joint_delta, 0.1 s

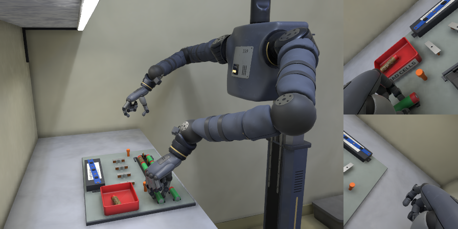R joints 54 83 -73 126 44 -54 58, 460 -356 154, 0 0 -100, 100 -1 0, 37, tips 15 11 113, 15 83 114, 7 44 74, -10 40 66, -21 39 60. L joints 55 47 -91 110 20 -63 81, 499 159 29, 0 0 -100, -100 1 0, 4, tips 15 -34 124, 16 -62 125, 7 -45 62, -10 -42 56, -22 -41 51. Torso joints 793. Base. Camera 716 955 477, -30 -92 -23, -95 31 -1

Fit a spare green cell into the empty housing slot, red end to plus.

R500500500500500500500501t500499500i500500499m500500500r500500499l501500499 L502501501503502497499496t501489497i502511497m500500500r500500500l500500500 B500500500
